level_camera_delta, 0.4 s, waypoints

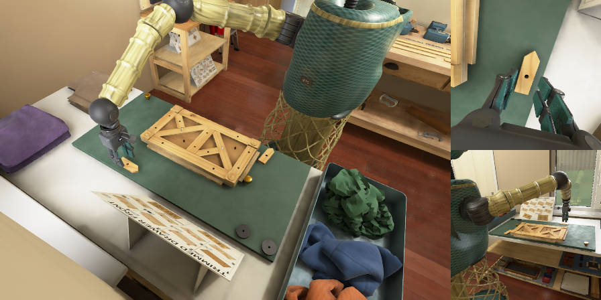R -354 750 582, 0 100 0, -52 0 -86, 42. Base. Camera 825, 5 76 65, 100 -7 0

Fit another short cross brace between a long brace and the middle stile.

R500538500500500501500 B500500500
